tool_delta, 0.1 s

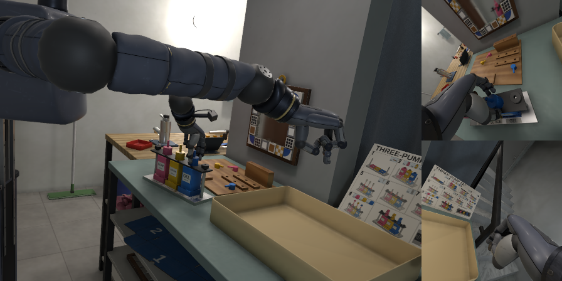R 257 160 665, 42 90 6, 90 -43 10, 0, tips 21 44 80, 18 47 124, 6 44 75, -10 40 66, -22 39 60. L -17 320 1112, 0 100 0, -42 0 -91, 39, tips 15 -20 125, 24 -74 125, 6 -74 125, -10 -40 66, -21 -40 59. Base. Camera 456, 3 22 97, 99 -12 0

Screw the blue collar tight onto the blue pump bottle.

R500500500t500500500i500501501m500500500r500500500l500499500 L500500500500500501499t500498499m500500500r500500500l500501501 B500500500
